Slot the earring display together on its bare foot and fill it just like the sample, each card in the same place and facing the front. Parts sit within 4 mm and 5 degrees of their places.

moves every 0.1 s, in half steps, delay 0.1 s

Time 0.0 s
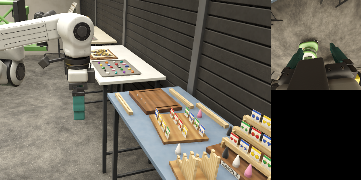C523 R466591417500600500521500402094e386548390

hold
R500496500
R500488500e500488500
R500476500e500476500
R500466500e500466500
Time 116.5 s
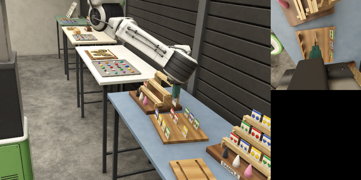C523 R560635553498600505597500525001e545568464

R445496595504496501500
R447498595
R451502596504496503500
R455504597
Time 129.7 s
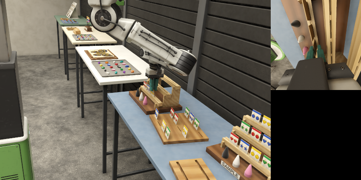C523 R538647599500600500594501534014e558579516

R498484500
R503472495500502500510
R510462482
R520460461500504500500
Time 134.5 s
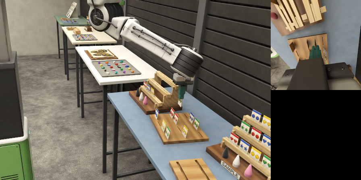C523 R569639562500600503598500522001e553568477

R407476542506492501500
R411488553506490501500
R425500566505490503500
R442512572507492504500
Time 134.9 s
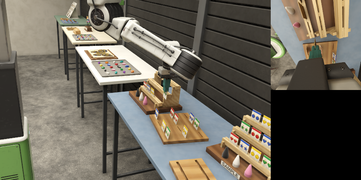C523 R549635572498600507596500528001e554571480

R466522564507492504500
R486528548505492503500e506518540
R496524528
R498518510502498500500
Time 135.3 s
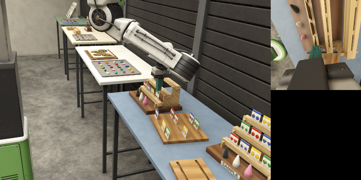C523 R543640584495599511594501534001e555577493

R500508502
hold
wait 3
R498502500
R498506500
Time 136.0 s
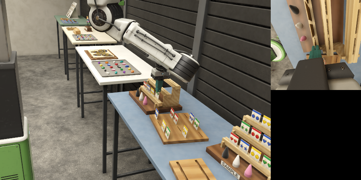C523 R543642585495599511594501534001e555578493

R498510498
R500512498
R500510498500500498500
R500506498498500498500
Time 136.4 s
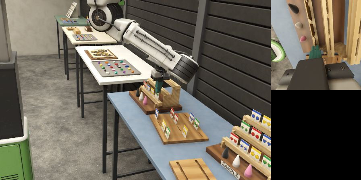C523 R543644584495599511594500534001e554579492

R500506500495500497500
R500508502491500496500
R499508504489500496500
R499506506491500496500
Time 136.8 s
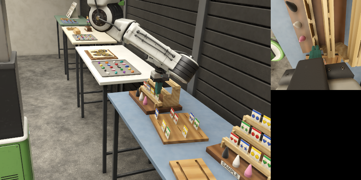C523 R543645584498600508594500534001e555579495

R497506505492500498500
R497506505492500498500
hold
hold
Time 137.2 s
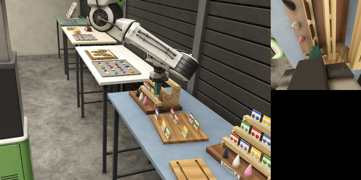C523 R543647585500600501594500534001e557579501

hold
R500500500500500500513
hold
hold
hold
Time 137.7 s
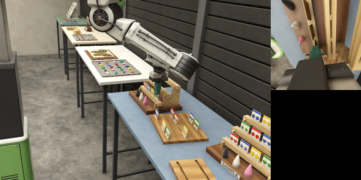C523 R543647586500600500594500534008e557579502

hold
hold
R500492500
R500482500
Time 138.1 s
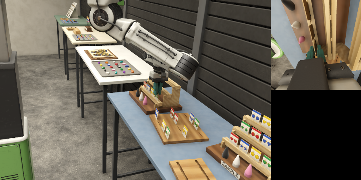C523 R543647586500600500594500534014e557579502

R500470490500500500510
R502464472500502500500
R503466446500504500500
R505478417500506500500
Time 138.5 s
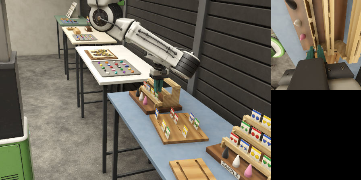C523 R543640582500600500594500533017e557575495

R507490397500506500500e475474397
R508496391500506500500
R507502391498506500500
R507508391498506500500
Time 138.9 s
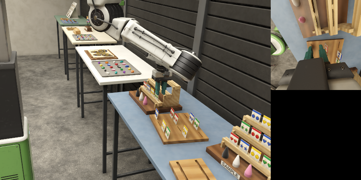C523 R544638563500600501596500530024e552571477

R509512391500504500500
R509514391500504502500
R506516393500506502500
R506518393498506500500
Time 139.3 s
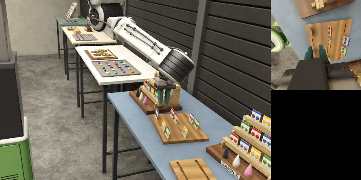C523 R546641539500600500597500526024e539565455

R508520395498506500500
R509524398500506500500
R507526409500506500500
R505528429
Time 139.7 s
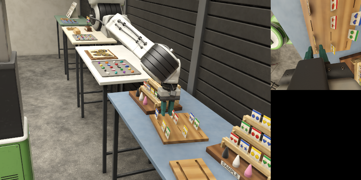C523 R548645517500600500598500521024e522558440

R504526454500502500500
R501520476
R500514492
hold
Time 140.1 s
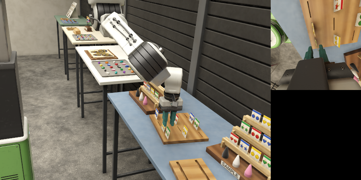C523 R548651505500600501598500520024e514557435

hold
hold
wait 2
R500506500500502500500
R500514500
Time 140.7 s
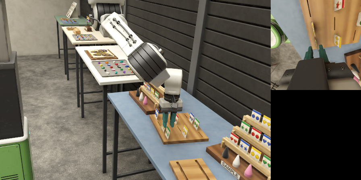C523 R548652505500600500598500519024e514557435

R500520500
R500520502
R500518502
R500512500
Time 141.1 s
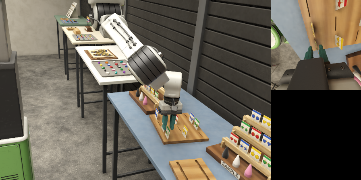C523 R548655505500600500598500519024e514560436

hold
hold
R498500500498500500476
hold
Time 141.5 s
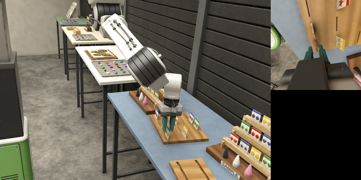C523 R548657505500600500598500519024e514561436

R500500500
hold
hold
hold
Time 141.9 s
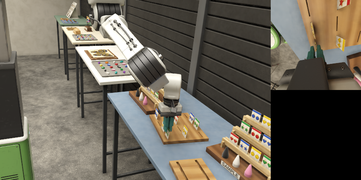C523 R548657505500600500598500519002e514561436

R500496500
R500486500
R502472502
R513450515502500500500
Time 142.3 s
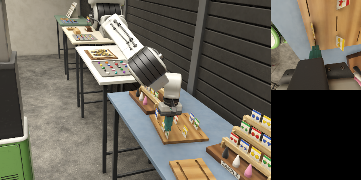C523 R548656505500600500598500519001e514561436

R526434530
R541432549502498500500
R552436566502496500500
R557442577502496500500
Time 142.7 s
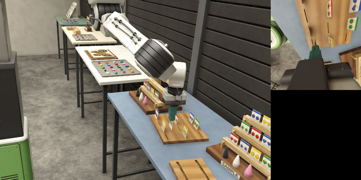C523 R554644512500600501598500519001e521554438

R558448582502496500500
R556452585504498501500e579480564
R551454590504498501500
R544456593502496500500
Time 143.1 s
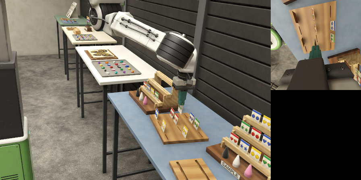C523 R566632529499600503598500522001e538550450

R539460596502496500500
R532462601
R525464603504498501500
R515466605504496501500e550488584
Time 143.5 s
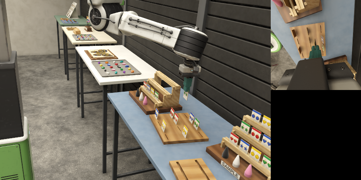C523 R575622553498600504597501524001e556547471

R506468606
R494470607502496498500
R483474609504496501500
R473478607e527496594
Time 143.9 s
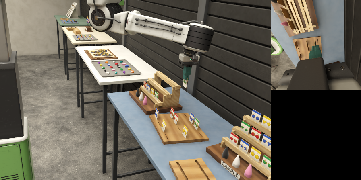C523 R576616573498600506596500526001e563546486

R464482605502498500500e522494590
R452488600504496499500e515502593
R445494597504496501500e510504590
R439498594504496501500
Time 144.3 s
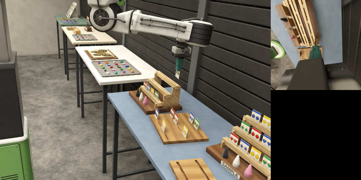C523 R568613596497600507596500529001e568545506

R434502590
R429512585504496501500
R426522580504496501500e489522580
R428536569504496501500e486522575
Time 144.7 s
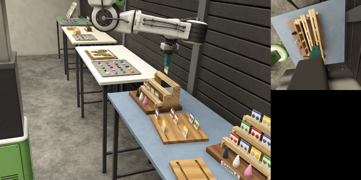C523 R554613616497599509595500531001e568548525

R437548558
R455556538502498500500
R477556520
R492542509
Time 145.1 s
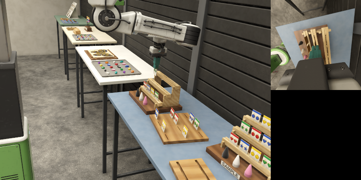C523 R541625628496599511594500533001e564557540

R498526502
hold
R500502498
hold
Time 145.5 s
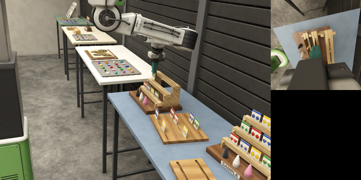C523 R540630629496599511594500533001e563559540

R500500500
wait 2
R500502498
R500506498502498500500
R500508498
R500510498
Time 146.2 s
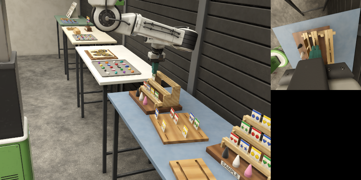C523 R540631629496599512594500534001e563559539

R500510498
R500508498498500500500
R500506498494500499500
R500506502491500496500
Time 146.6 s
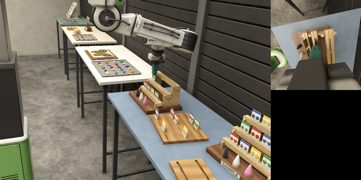C523 R540633628496599511594500534001e562560540

R497508504489500496500
R497508505489500496500
R499508506491500496500
R499506504493500496500
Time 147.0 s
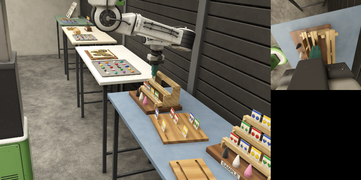C523 R540635629498600504594500534001e561560545

Re497492514
hold
hold
hold
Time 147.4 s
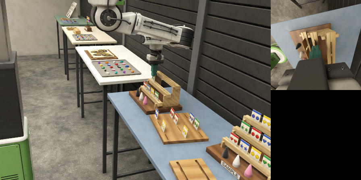C523 R540635630500600500594500534001e560558548

R500500500500500500513
hold
hold
hold
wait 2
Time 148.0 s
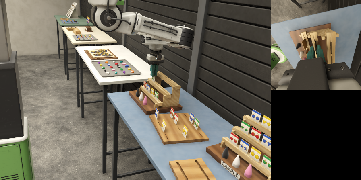C523 R540635630500600500594500534014e560558548

R498494500
R498482500
R502468490500502500510
R508462471
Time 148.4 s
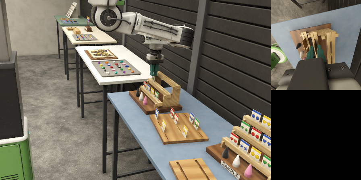C523 R540633630500600500594500534014e561557547

R515466446500504500500
R521480419500506500500e525484419
R527492401500506500500e523488401
R528502394500506502500e516494393
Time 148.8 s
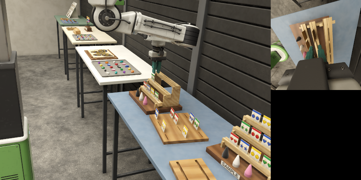C523 R544627616500600501595500531024e566554531

R528510394500506502500e508498391
R528516394500506500500
R529520394498506500500
R528524396498506500500
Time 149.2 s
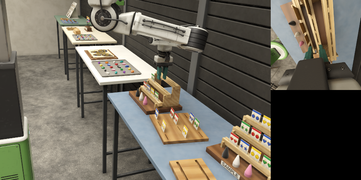C523 R549629596500600501596500527024e567554513

R528528398e481500398
R528534398500504500500e475498403
R527540401500506500500
R524548407500506500500
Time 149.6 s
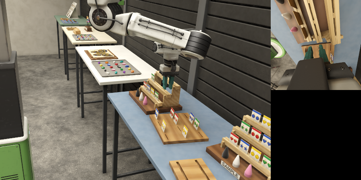C523 R555635573500600501597500524024e563554490

R520554423500506500500
R515556446
R509548469498502500500
R503532486498502500500
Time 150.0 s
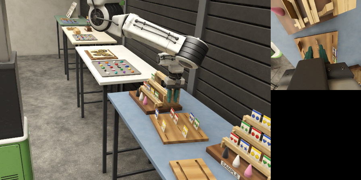C523 R560647557500600501598500520024e556559476

R501518496
hold
R500500500
hold
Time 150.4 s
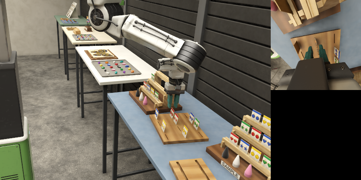C523 R560652555500600500598500519024e555561475

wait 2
R500506500
R500514500
R500520500
R500524500
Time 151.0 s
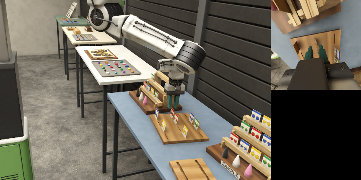C523 R560653555500600500598500519024e554562475

R500520500e501508506
R498512502e501502504
R500504500
R500502500
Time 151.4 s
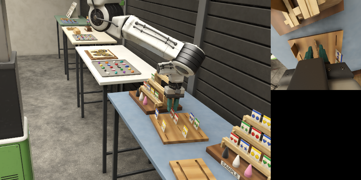C523 R560657555500600500598500519024e554564476

hold
R500500500500500500476
hold
hold
hold
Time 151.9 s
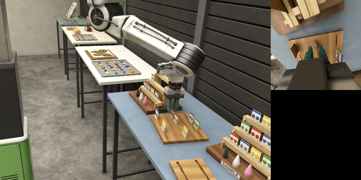C523 R560657555500600500598500519024e554564476

hold
hold
hold
hold
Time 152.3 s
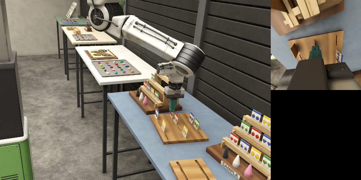C523 R560657555500600500598500519001e554564476

R500496500
R500488500
R500474500
R498450502
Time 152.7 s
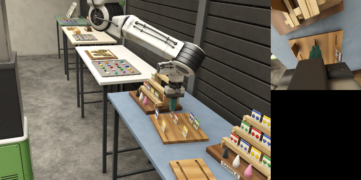C523 R560656555500600500598500519001e554564476

R494428507
R485416521502498500500
R476414536504496501500
R467422552504494501500e525464536
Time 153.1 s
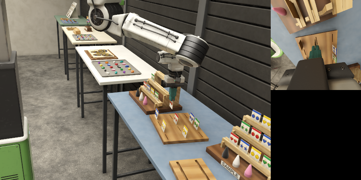C523 R558640558500600501598500520001e556556475

R461434567504494501500e530474553
R460450582504494503500e531488568
R461462588504494503500e528500580
R466474593506494501500e525504587
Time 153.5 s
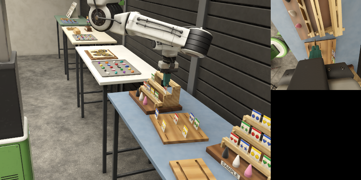C523 R549626576499600504597500525001e563551490

R473482599506494501500
R481490602506494501500
R486498603506494501500
R492506598506494501500
